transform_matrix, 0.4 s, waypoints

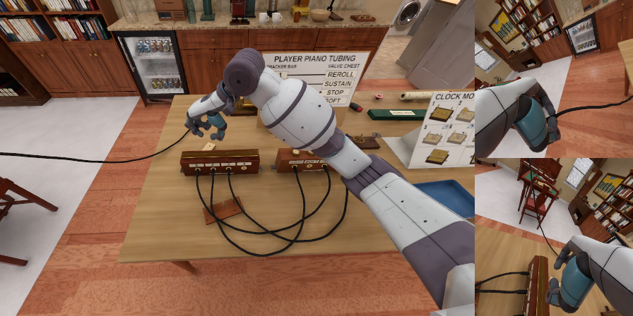R 650 27 994, 0 0 -100, 47 88 0, 11, tips 24 36 133, 26 81 135, 9 54 92. L 506 546 1121, 0 -1 -100, -85 -53 1, 0, tips 24 -44 133, 27 -68 136, 9 -56 79. Base. Head -8 50. Camera 207 -11 1402, 64 -9 -77, -14 -99 0
right matrix: -0.880 0.475 -0.002 0.650 0.475 0.880 -0.003 0.027 0.000 -0.004 -1.000 0.994; gripper: 0.011; thumb: 0.024 0.036 0.133; index: 0.026 0.081 0.135; middle: 0.009 0.054 0.092
left matrix: 0.530 -0.848 -0.005 0.506 -0.848 -0.530 -0.006 0.546 0.002 0.007 -1.000 1.121; gripper: 0.000; thumb: 0.024 -0.044 0.133; index: 0.027 -0.068 0.136; middle: 0.009 -0.056 0.079
base: 0.000 0.000 0.000
head: -0.138 0.873

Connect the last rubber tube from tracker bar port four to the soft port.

right matrix: -0.850 0.527 0.012 0.799 0.527 0.850 -0.009 0.061 -0.015 -0.002 -1.000 0.972
left matrix: 0.529 -0.849 -0.004 0.507 -0.849 -0.529 -0.005 0.546 0.002 0.006 -1.000 1.121; thumb: 0.028 -0.062 0.124; index: 0.032 -0.047 0.120; middle: 0.009 -0.055 0.080
